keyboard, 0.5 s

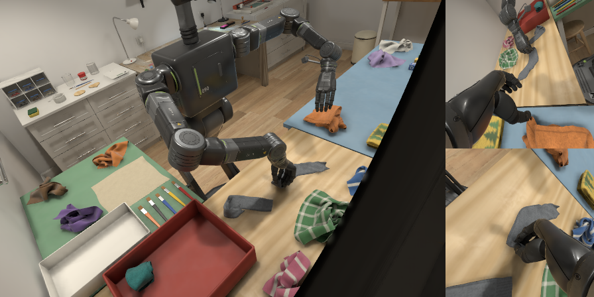R 85 791 694, -25 94 -24, 68 34 64, 0, tips 16 44 121, 21 58 125, 4 57 124, -13 55 122, -28 57 110. L 323 650 985, -3 100 -7, 39 7 92, 60, tips 15 -9 124, 21 -84 125, 4 -84 125, -13 -85 122, -28 -87 109. Base. Camera 1619, -11 64 76, 99 17 0

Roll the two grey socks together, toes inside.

R> a6 s5 i3 l3 z25 thumb -1 -21 5 index 0 14 3 middle 0 10 2 ring 0 12 0 little 1 11 0
